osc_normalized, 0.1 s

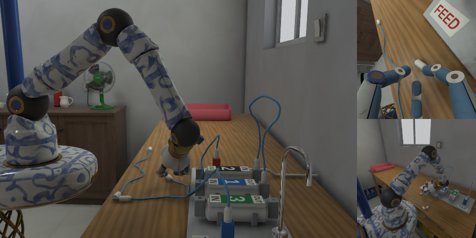R 457 95 49, -22 74 -64, 18 -61 -77, 24, tips 0 -20 147, 18 10 147, -18 10 146. Base. Camera 548 -875 384, -7 98 -17, 100 7 -1

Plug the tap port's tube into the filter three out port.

[-0.005, 0.043, -0.039, 0.001, -0.006, 0.016, 0.65, 0.000, 0.000, 0.000, 0.000, 0.000, 0.000, 0.000, 0.000, 0.000, 0.000, 0.000, 0.000]
